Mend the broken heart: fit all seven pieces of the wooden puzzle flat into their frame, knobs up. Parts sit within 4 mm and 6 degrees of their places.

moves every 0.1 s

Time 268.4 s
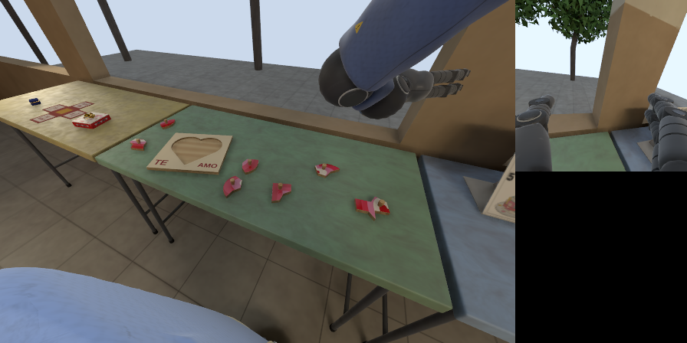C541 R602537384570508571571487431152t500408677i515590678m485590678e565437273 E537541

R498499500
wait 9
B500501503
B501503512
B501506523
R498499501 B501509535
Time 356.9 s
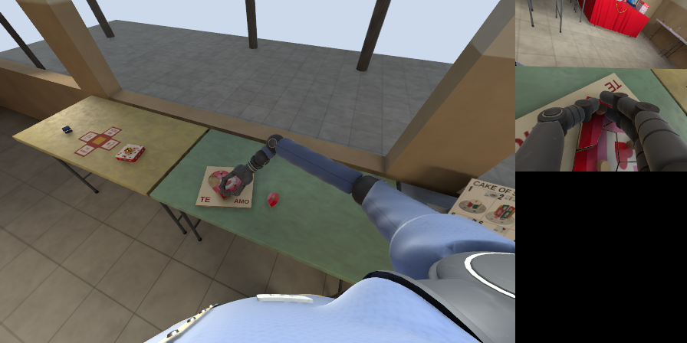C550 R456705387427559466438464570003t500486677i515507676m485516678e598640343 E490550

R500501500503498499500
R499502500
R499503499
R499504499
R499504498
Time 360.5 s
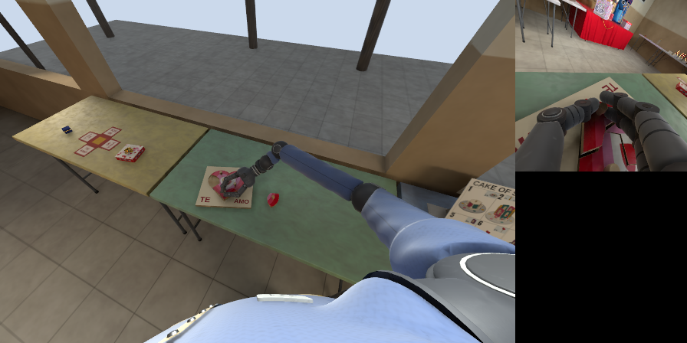C550 R457706388418546465447464576003t500486676i515507676m485516678e598645338 E490550

R499501498501501502500
hold
hold
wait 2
R499499500
R500501500
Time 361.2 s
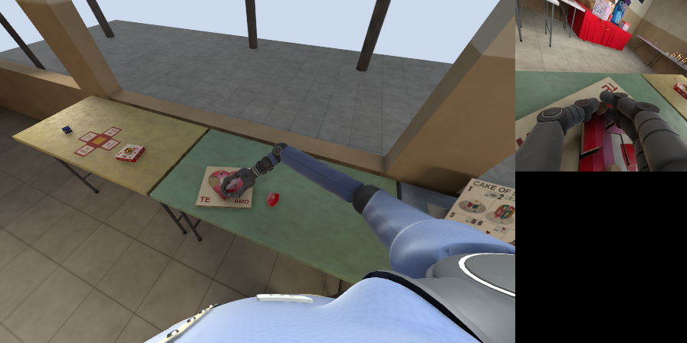C550 R456707388418545465448462576003t500486676i515507676m485516678e598646337 E490550

R500503499
R499503500
R499501500
R499501500
R500503499
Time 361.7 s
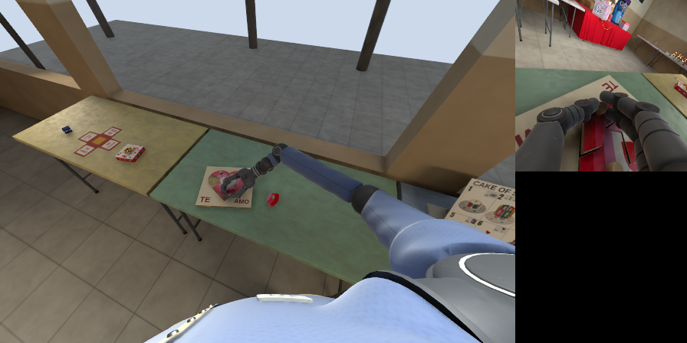C550 R457709388418545465448462576003t500486676i515507676m485516678e598647337 E490550

R499503498
R499502498
R499501499
R500501499
hold
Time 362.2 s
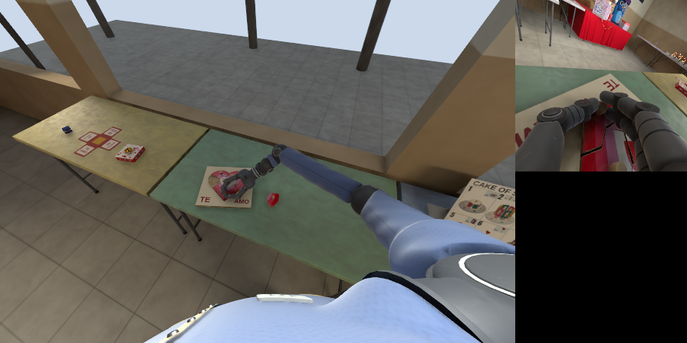C550 R457710388418545465448462576003t500486676i515507676m485516678e597647337 E490550

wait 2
Rt500502499m500496498
Rt500499500m500499500
Rt500498500i500502500m500502500
Rt500497500i500503500m500503500
Rt500496500i500505500m500504500
Rt500491500i500512501m500508500
Rt500490501i500512502m500505500
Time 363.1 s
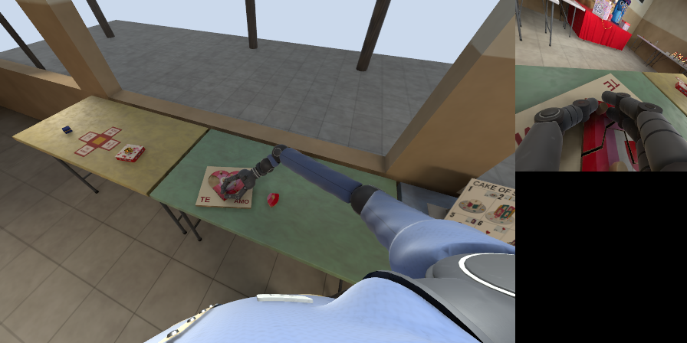C550 R457710388417545465448462576011t500483676i515512676m485521678e597647337 E490550

Rt500489501m500502500
Rt500490502i500506501
hold
Rt500491502
hold
R500499499t500492502
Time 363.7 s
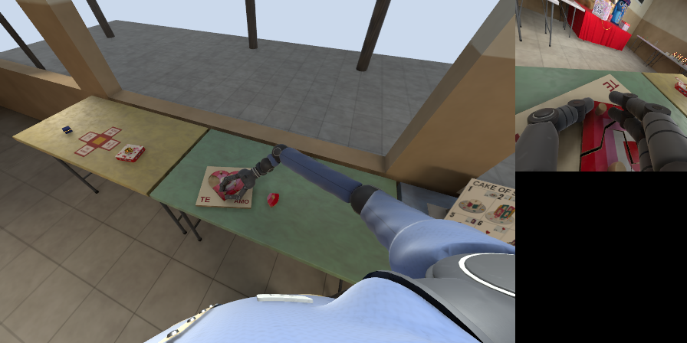C550 R456710388417544465448462576024t500476676i515522678m485523678e597647338 E490550

R500496499
R500489498500499499500t500494502
R502479498
R510474499501498499500t500503500
R522477499501495499500t500506499
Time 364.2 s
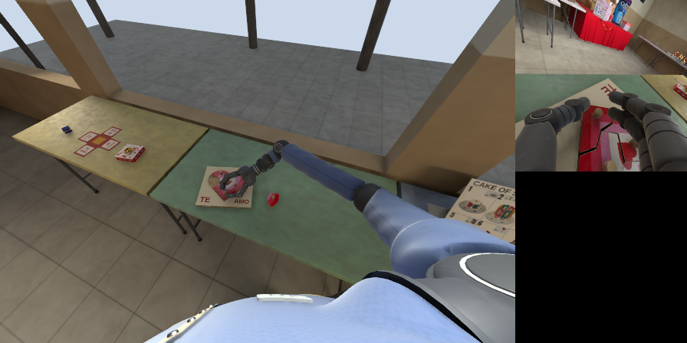C550 R459703388419546464446463576030t500470678i515522678m485523678e600645338 E490550

R534482499501492498500e517475515
R544489499501490497500e524460522
R551494499501489496500e527449527
R554497499501488496500t500501500e524447527
R555498499501488496500e519446527
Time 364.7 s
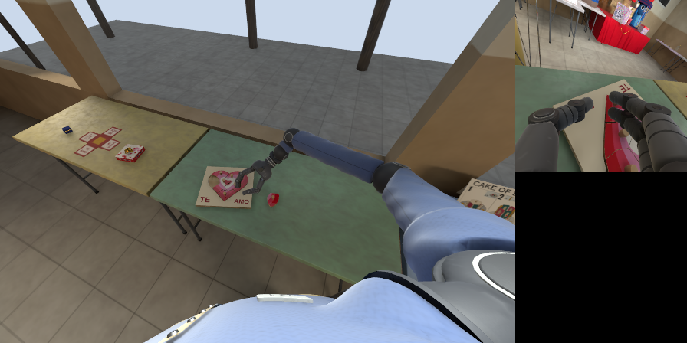C550 R482698387428551452432464565025t500475677i515522678m485523678e614625348 E490550

R554498499501488496500e515442527
R553497499501488496500e511444523
R551498499502489496500e506450522
R545498499502490497500e502457518
R538498499502491497500e498464516
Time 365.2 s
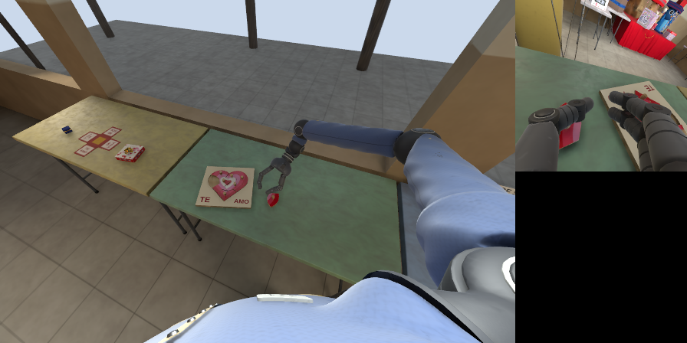C550 R510698386441556441420467550024t500476677i515522678m485523678e622598357 E490550

R527499499501493498500e495474512
R517499499501496498500e495483510
R508499499e495489508
R503498499500498499500e493495505
R500499499500499500500e494499504
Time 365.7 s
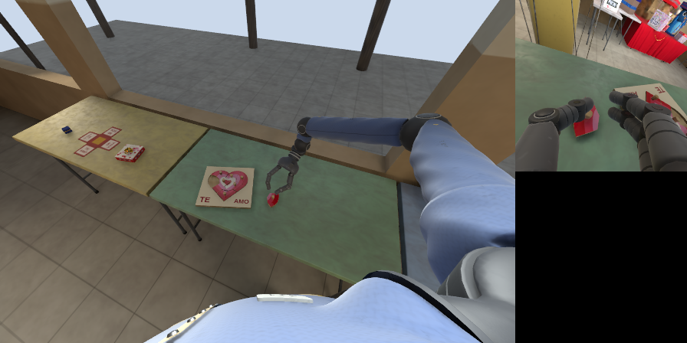C550 R519698386446558438416468543024t500476677i515522678m485523678e621590361 E490550

R499499499e495500503
hold
R500502496
R501511493
R502518492
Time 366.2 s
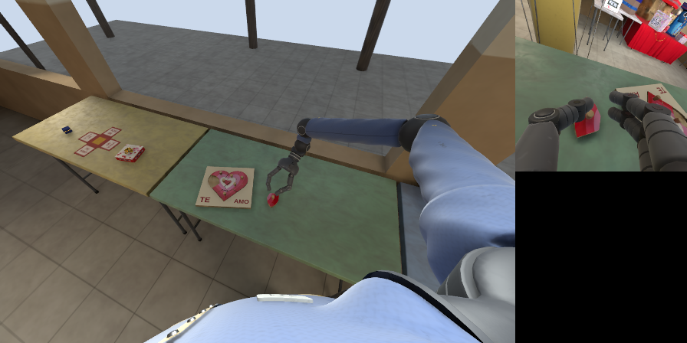C550 R519700385446557438416468543024t500476677i515522678m485523678e621591360 E490550

R501522494
R500521496
R500517497
R500511498t500505500i500495500m500494500
R500506499
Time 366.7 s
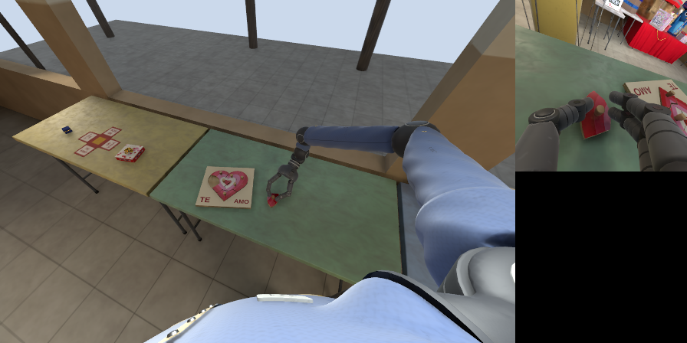C550 R520710383446557438416468543023t500477677i515522678m485522678e618596360 E490550

R499502499t500505500i500495500m500494500
Rt500505500i500495500m500494500
Rt500505500i500495500m500494500
Rt500505500i500495500m500494500
Rt500500499i500495500m500499499
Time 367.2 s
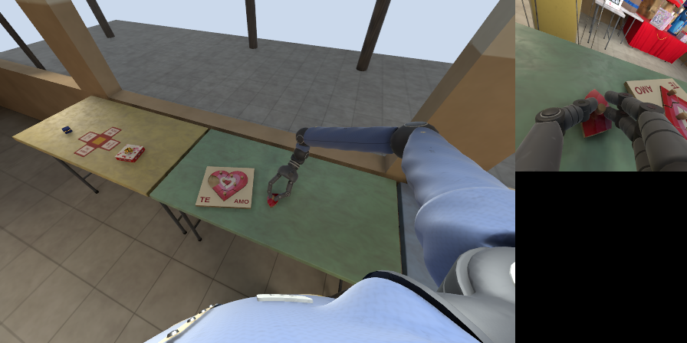C550 R520711384446557438416468543009t500483677i515514678m485515679e618597360 E490550

Ri500495500
Ri500495500
Rt500501500i500499500m500498500
Rt500505499i500499499m500495499
Rt500508498i500497498m500493498
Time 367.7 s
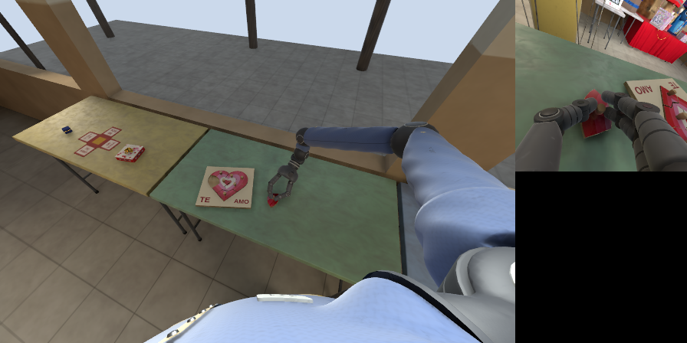C550 R520711384446557438416468543007t500483677i515509678m485515679e618596360 E490550

R500497499t500509497i500495498m500492497
R500494499i500496498
R499488499t500508497i500497499m500490497
R499481499
R500476499m500490496
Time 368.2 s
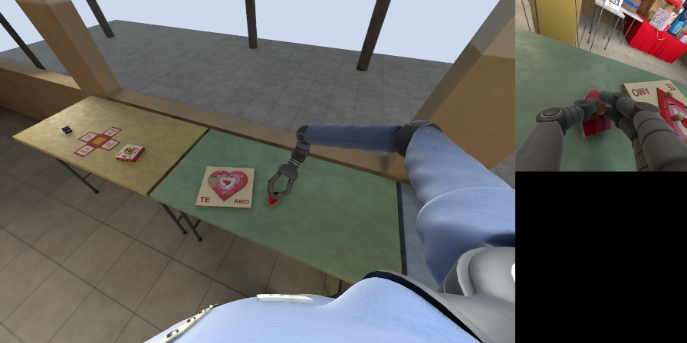C550 R520707384446557438416468543002t500486676i515505676m485515679e620595359 E490550

R499474498
R499477498
R499484498
R499491499
hold
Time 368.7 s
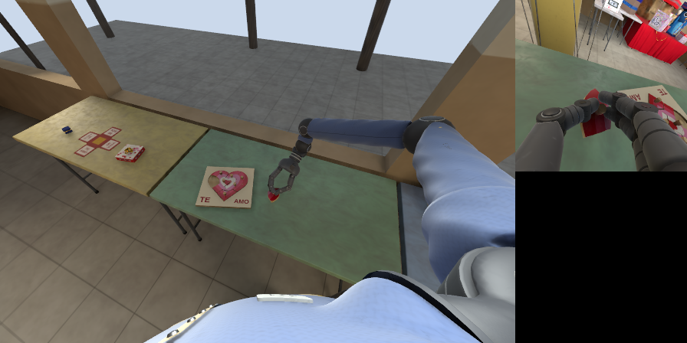C550 R520698384446558438416468543001t500486676i515504676m485515679e624591359 E490550

R499498499
hold
hold
R497498499500502500500t500506498m500491497
R493498500500505500500t500505498i500501500
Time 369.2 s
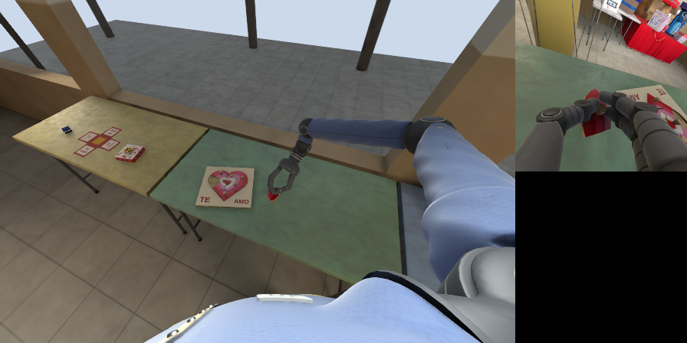C550 R519697384445557439417468545002t500486676i515504676m485515679e624591358 E490550

R487499502500510500500m500492497e512509489
R483499503500515500500t500504498e520513482
R480499504501518500500i500501501
R477498504501520501500t500504499
R476498505501520501500
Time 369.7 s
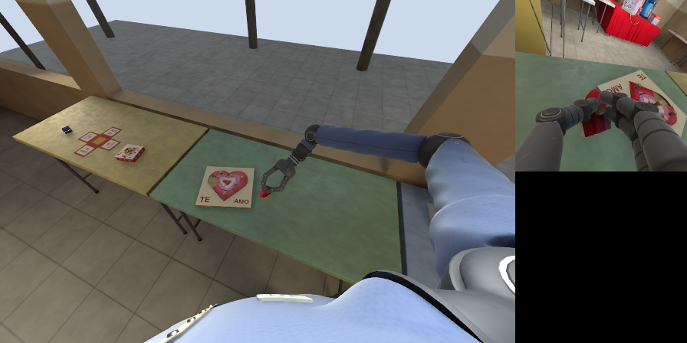C550 R508697387430558457432468566003t500485676i515506677m485515679e634598349 E490550

R476499505501521501500
R475499505501521501500
R475499505501521501500
R475498505501521501500
R475498505501521501500
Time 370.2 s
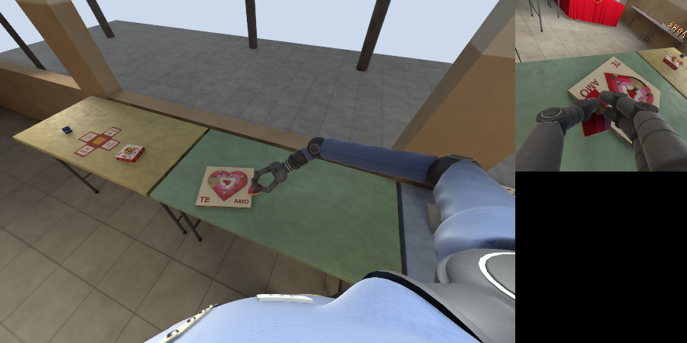C550 R495697391420558485460467586003t500485677i515506677m485515679e642608337 E490550

R475498505501521501500e507517482
R475498505501521501500e504516485
R475499505501520501500
R475499505502520501500
R474499504502521500500
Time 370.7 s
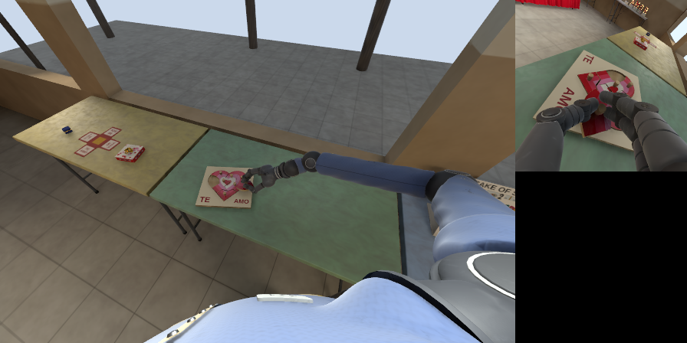C550 R482697396420557515493466594003t500485677i515506677m485515679e643618330 E490550

R474499504501521500500
R473498505501521500500
R473499505501520500500e482525496
R473500504501520500500e479526497
R473499505501521500500e474529497
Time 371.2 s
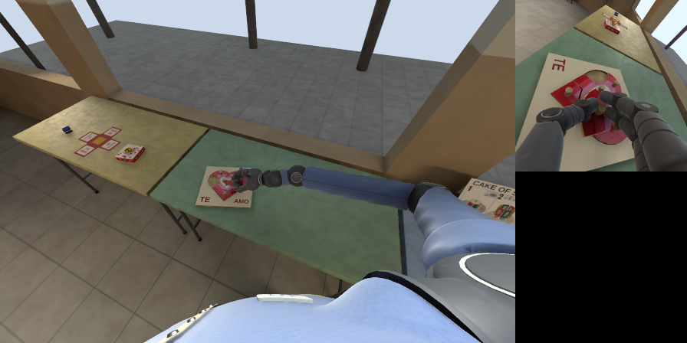C550 R469697400430558543527465590003t500485677i515506677m485515679e634631328 E490550

R473499505501521500500e470531497
R472498505502520500500
R473499505502520500500
R473499506501521499500e457531499
R473499506501521499500e452528503
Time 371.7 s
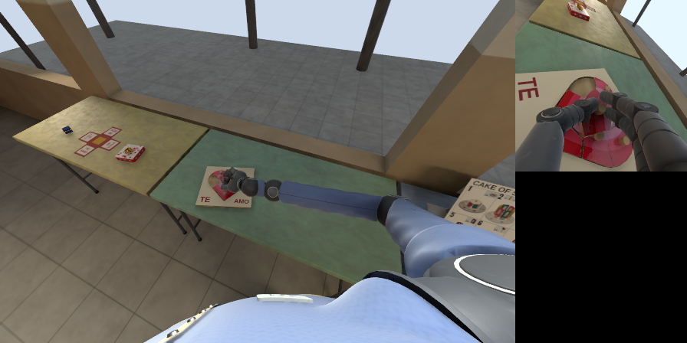C550 R456697405450557565556464574003t500485677i515506677m485515679e615647327 E490550

R472499506501521499500e447523507
R472500505501521499500e443516514
R471499506501520499500e438505525
R472500506501520499500
R473499506501520499500
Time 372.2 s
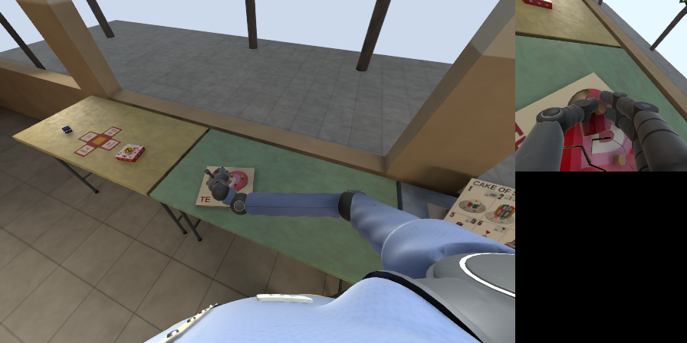C550 R443698409477557579579463550003t500485677i515506677m485515679e586653336 E490550

R475500505501519499500
R478501504501516499500
R483506504500513499500
R488510503500510499500
R493511500
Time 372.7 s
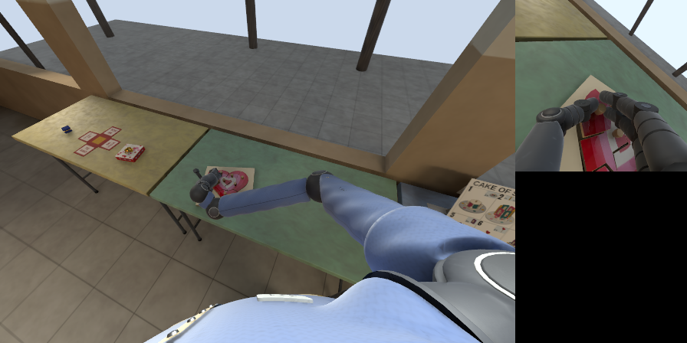C550 R436702411496556582588463530003t500485677i515506677m485515679e558643351 E490550

R496509499500502499500
R499507499
R499504499
hold
hold
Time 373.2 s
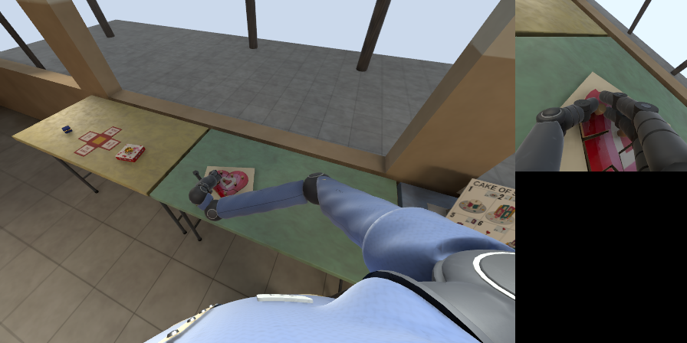C550 R435705412497557582588462529003t500485677i515506677m485515679e555644350 E490550

hold
R500500498500500501500
R501501498500499501500
R501502498500499501500
R500502499
R499503498
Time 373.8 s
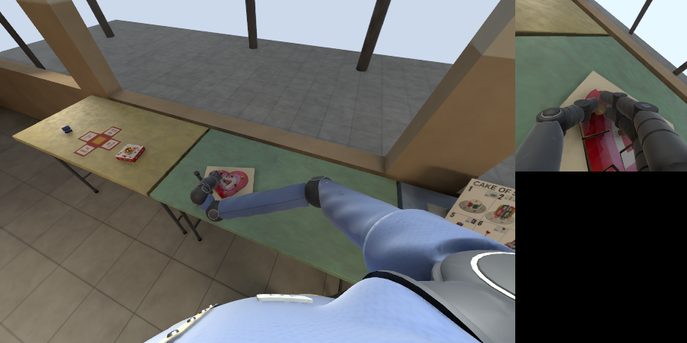C550 R435706411495557582588464530003t500485677i515506677m485515679e557647347 E490550

R499504498
R501503499
R503501499e505501499
R502501499e504501498
R500502499e501504495
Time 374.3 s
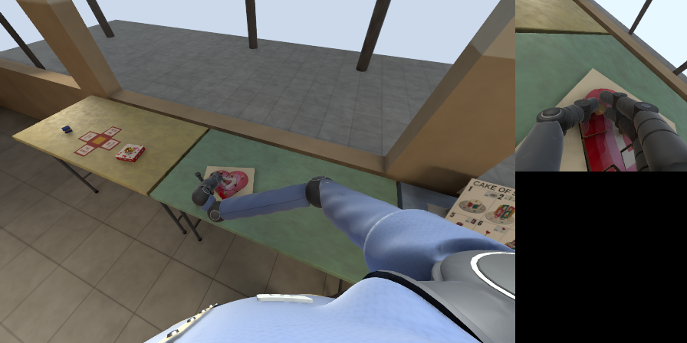C550 R436708412495557582588463530003t500485677i515506677m485515679e558647347 E490550

R499503498e500507493
R499502498
hold
R499500499
hold
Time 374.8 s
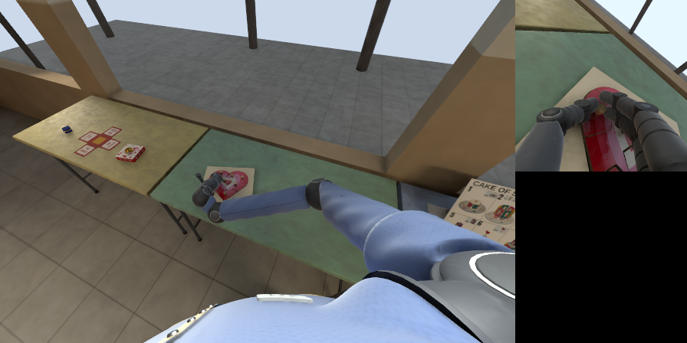C550 R436710412495557582588463530003t500485677i515506677m485515679e558648346 E490550

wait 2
Rt500502499m500496499
Rt500499500m500499500
Rt500498500i500502500m500501500
Rt500497500i500503500m500503500
Rt500496500i500505500m500504500
Rt500492500i500512501m500508499
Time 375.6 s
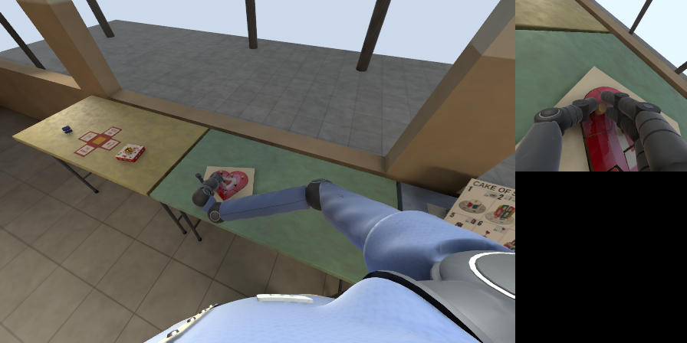C550 R436710412495557582588463530009t500482676i515509677m485519679e557648346 E490550

Rt500490500i500513501m500506499
Rt500489500i500511501m500503499
Rt500491501
Rt500492501
Rt500493502i500502500
Rt500493502
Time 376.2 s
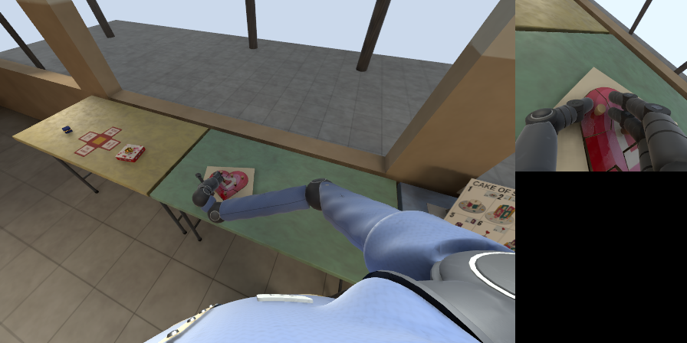C550 R436709412495557582588464530025t500475675i515522678m485523678e557648346 E490550

R499498498
R500495498
R500488498t500495502
R500479498t500499501
R500480497t500505500
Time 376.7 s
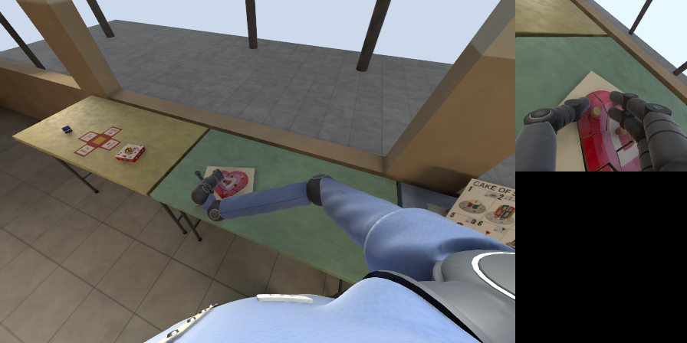C550 R437704411495557582588464530031t500469677i515523678m485523678e558645349 E490550

R499488498t500507499e498504497
Re495516486
R499500498e494521481
Re494519481
Re494520480
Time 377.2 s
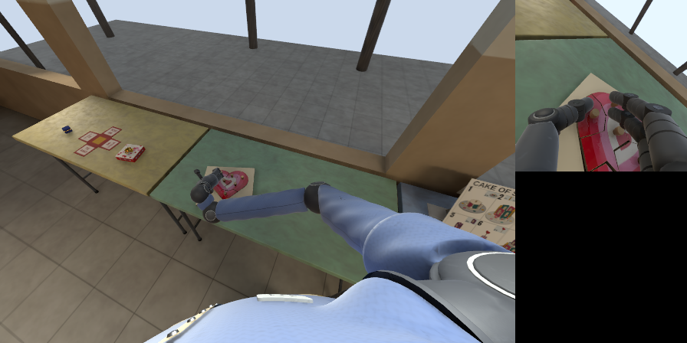C550 R436702411495557582588464531025t500476677i515523678m485523678e556651344 E490550

Re494521478
Re494522476
Re493522475
Re493522474
Re492522472
